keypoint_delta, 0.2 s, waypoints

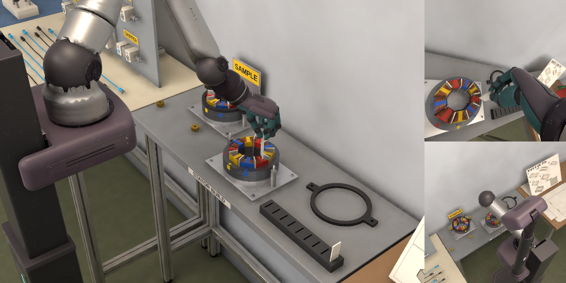R 110 789 1129, 6 100 0, 100 -6 7, 0, tips 15 40 124, 24 54 126, 6 54 125, -10 43 56, -22 42 51. Base. Camera 1806, -1 58 81, 100 2 0

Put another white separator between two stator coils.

R467500567502500500500500510t501511496i499494498m500495498r500500500l501500500 B500500500
